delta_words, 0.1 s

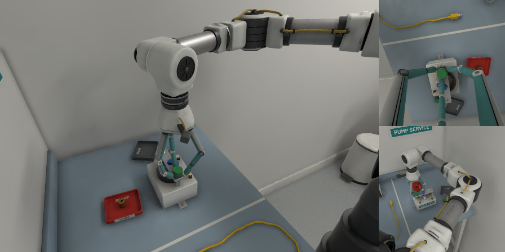R -33 430 425, 0 100 0, -98 -1 22, 34, tips 0 -23 199, 20 12 200, -20 12 200. Base. Camera 550, 0 56 83, 100 0 0

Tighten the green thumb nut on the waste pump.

R right 0 ccw 33 close 1t500500500i500500500m500500499 B500500500
